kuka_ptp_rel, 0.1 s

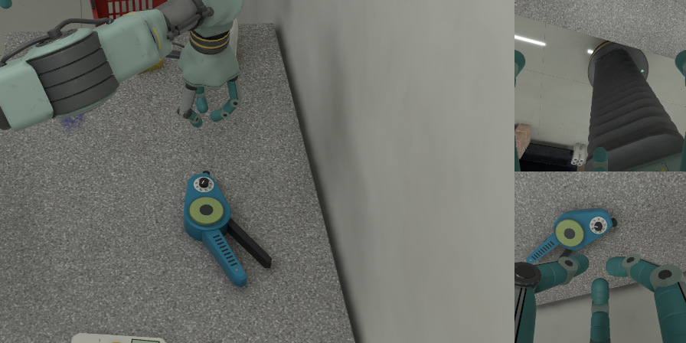R joints -61 141 40 58 -83 93 160, 594 -433 216, 0 0 -100, 100 -4 0, 18, tips 0 -21 146, 13 8 145, -13 7 145. L joints 120 0 -86 74 -106 126 -57, 447 -75 386, 0 0 -100, 0 -100 0, 142, tips 0 82 147, 71 -41 147, -71 -41 147. Torso joints 421. Camera -208 -1025 1211, 57 34 -75, 59 -80 8

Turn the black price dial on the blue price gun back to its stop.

R: GRIP(0.0)
R: SET_thumb({thumb_x 0.0, thumb_y -1.1, thumb_z 1.4})
R: SET_index({index_x 2.6, index_y 1.6, index_z 1.1})
R: SET_middle({middle_x -2.6, middle_y 1.6, middle_z 1.1})
